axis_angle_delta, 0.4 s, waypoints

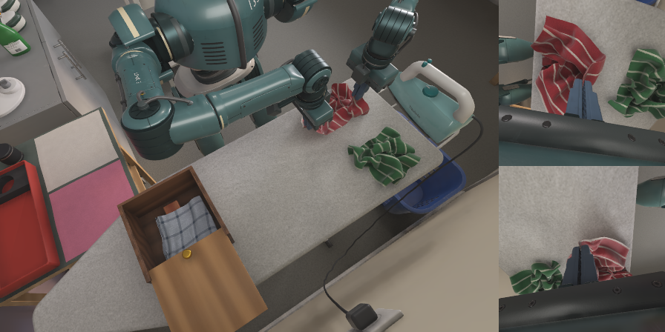R 375 63 224, -3 18 -98, -100 2 4, 1. L 371 228 226, -5 0 -100, 100 2 -5, 2. Base. Camera 660 -255 813, -40 19 -90, 52 85 -6

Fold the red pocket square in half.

right position: -2.1 -9.4 5.4; rotation: -0.99 -0.11 0.11 5.8; gripper: 0.0
left position: -1.9 -6.6 5.3; rotation: -0.01 -0.85 -0.53 1.4; gripper: 0.5
base: 0.0 0.0 0.0
